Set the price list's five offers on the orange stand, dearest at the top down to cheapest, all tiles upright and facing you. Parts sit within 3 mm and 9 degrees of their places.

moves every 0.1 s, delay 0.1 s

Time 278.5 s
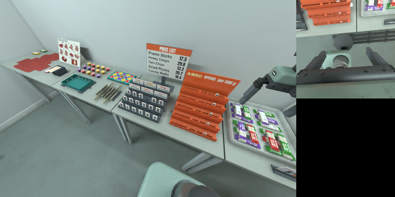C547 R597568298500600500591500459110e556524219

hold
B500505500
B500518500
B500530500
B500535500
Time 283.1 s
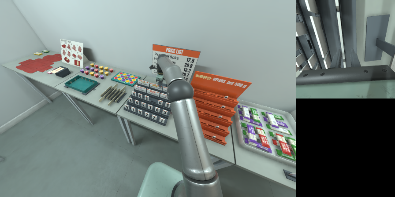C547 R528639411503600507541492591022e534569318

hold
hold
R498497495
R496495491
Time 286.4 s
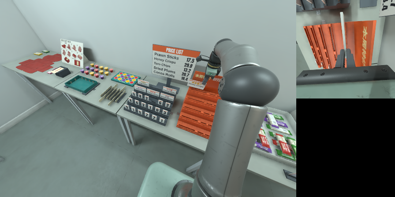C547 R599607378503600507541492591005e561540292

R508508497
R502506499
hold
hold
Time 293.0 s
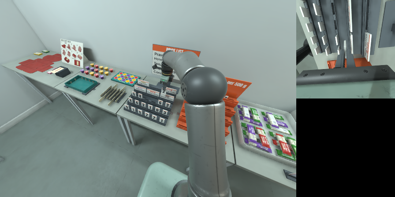C547 R537621383501600502541498591005e539541293

R550482493
R551481492501500499500
R550481492
R549481492501500499500
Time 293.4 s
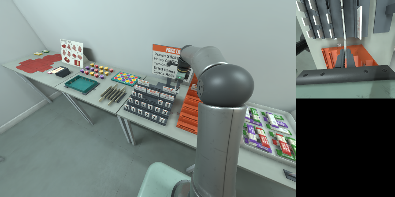C547 R560612380502600504541496591005e547538289

R549482493
R550481493501500499500
R550482492
R550481492501500500500
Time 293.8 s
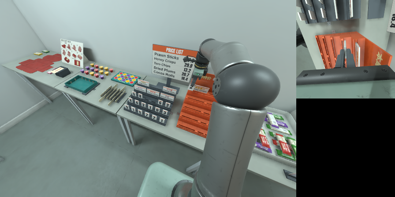C547 R582604376503600505541494591005e555537287

R550482492501500500500
R550483492
R548493493501500499500e515506505
R545507493
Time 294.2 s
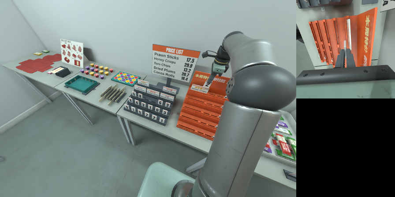C547 R604597373503600506541493591005e563539289

R531521495
R516529498
R505526499
R501518500
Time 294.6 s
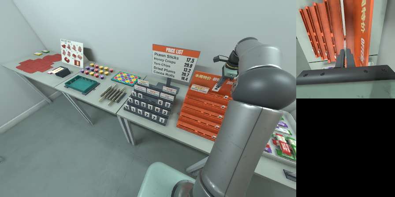C547 R615606371503600507541493591005e567541290

R500509500
R499503500
hold
hold
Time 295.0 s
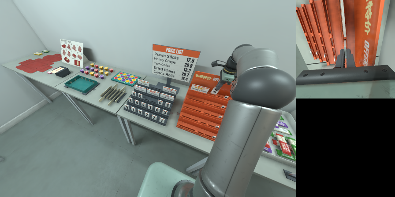C547 R616610371503600507541492591005e567541291

R500504500501500500500
R500509500
R501512500
R500513500
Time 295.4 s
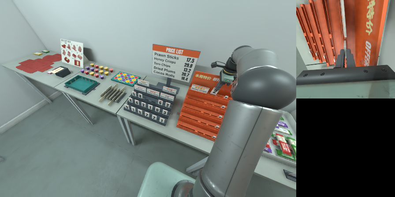C547 R616612371503600508541492591005e567541291

R500508500
R500503500
hold
hold
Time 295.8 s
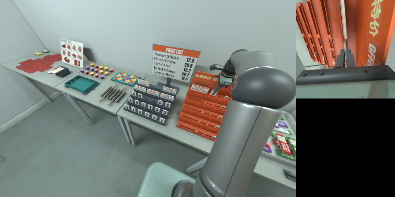C547 R616615371503600508541492591005e567541291

R500500500500501500517
hold
hold
hold
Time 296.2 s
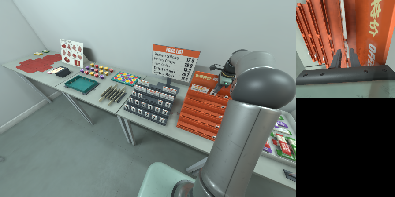C547 R616615371503600508541492591022e567541291

R499498500
R496490500
R490482500
R474487500
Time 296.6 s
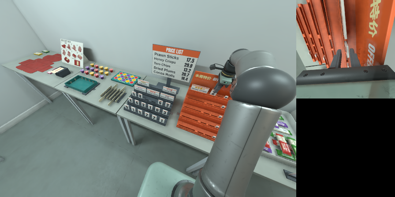C547 R613611371503600508541492591022e566540290

R459496501
R450505501499500500500
R448509501
R447512501
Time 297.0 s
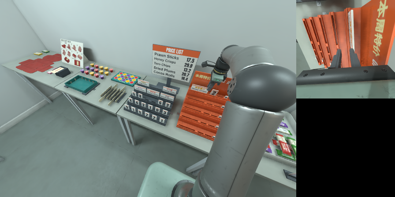C547 R596612371504600507541492591022e557536285

R447513501499500501500
R449514501e480498498
R449515501
R448514501499500500500
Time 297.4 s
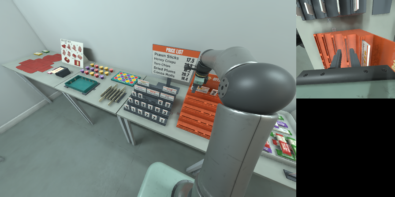C547 R573618372503600506542493591022e549534283

R448514501
R448515501499500501500
R448515500499499501500
R449515501499499501500
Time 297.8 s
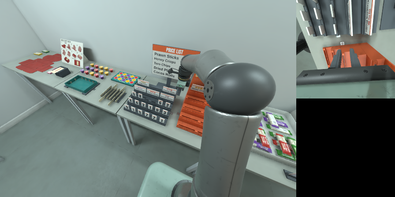C547 R550624372502600505541495591022e542535284

R448515501499500501500
R448515501
R449515501499500500500
R449515501e477510509
